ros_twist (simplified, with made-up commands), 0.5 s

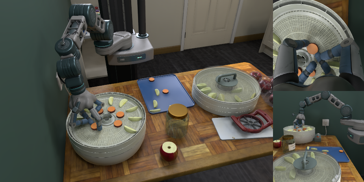R 685 -217 129, 15 13 -98, -77 -61 -20, 31, tips 0 -53 157, 21 0 125, 0 -3 147, -21 0 125. Base. Camera 1352 -114 772, -79 12 -60, 18 98 -5

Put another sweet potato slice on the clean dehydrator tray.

twist: {linear: {x: 0.001, y: -0.001, z: -0.006}, angular: {x: 0.00, y: 0.00, z: 0.00}}
gripper: {position: 0.027}
thumb: {thumb_x: 0.000, thumb_y: 0.000, thumb_z: 0.000}
index: {index_x: 0.000, index_y: 0.000, index_z: 0.000}
middle: {middle_x: 0.000, middle_y: 0.003, middle_z: 0.003}
ring: {ring_x: 0.000, ring_y: 0.000, ring_z: 0.000}
cmd_vel: {linear: {x: 0.000, y: 0.000}, angular: {z: 0.000}}
